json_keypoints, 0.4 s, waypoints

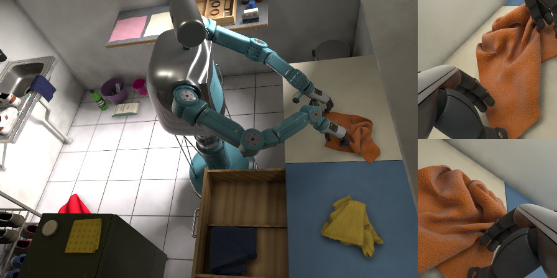R 658 -232 852, 3 6 -100, 94 -35 0, 37, tips 15 21 124, 21 72 126, 4 72 125. L 611 -59 851, -1 -6 -100, -99 11 0, 37, tips 15 -21 125, 21 -72 126, 4 -73 125. Base. Camera 462 -1066 2121, -24 56 -79, 97 8 -24
{"right": {"points": [654.8, -238.8, 971.3, 631.3, -222.0, 851.4, 684.4, -242.1, 851.7], "thumb": [15.2, 20.5, 124.3], "index": [21.1, 72.2, 125.5], "middle": [4.4, 72.2, 124.9]}, "left": {"points": [611.6, -51.9, 971.2, 582.8, -56.0, 851.4, 639.2, -62.3, 851.5], "thumb": [15.4, -20.9, 124.5], "index": [20.9, -72.4, 125.6], "middle": [4.4, -72.9, 125.2]}, "base": [0.0, 0.0, 0.000]}

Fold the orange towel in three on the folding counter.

{"right": {"points": [654.7, -239.0, 961.6, 630.5, -221.9, 841.9, 683.7, -242.2, 841.8], "thumb": [15.1, 19.9, 124.3], "index": [21.1, 72.1, 125.6], "middle": [4.3, 72.9, 125.0]}, "left": {"points": [612.7, -54.6, 962.0, 584.2, -58.7, 842.1, 640.2, -64.9, 842.2], "thumb": [15.2, -20.4, 124.5], "index": [20.9, -72.5, 125.6], "middle": [4.3, -73.3, 125.3]}}
